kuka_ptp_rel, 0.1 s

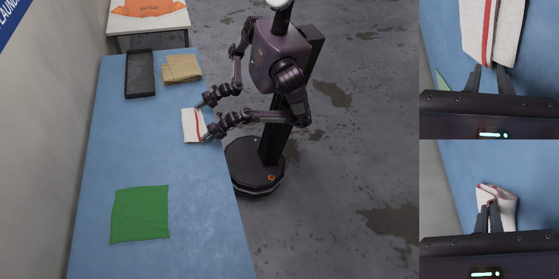R joints 7 37 -76 114 68 -43 -73, 426 -114 41, 85 -3 -53, -53 1 -85, 3. L joints -31 1 -20 121 23 -41 78, 429 139 26, 73 -2 -68, -68 2 -73, 27. Torso joints 757. Base. Camera 576 941 1105, -13 -59 -80, -98 21 0

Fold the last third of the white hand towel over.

R: PTP_REL {A1 0.01, A2 0.01, A3 0.02, A4 -0.01, A5 -0.05, A6 -0.02, A7 0.04}
R: GRIP(5.7)
L: PTP_REL {A1 0.56, A2 -0.33, A3 0.12, A4 -0.94, A5 -0.16, A6 1.29, A7 0.51}
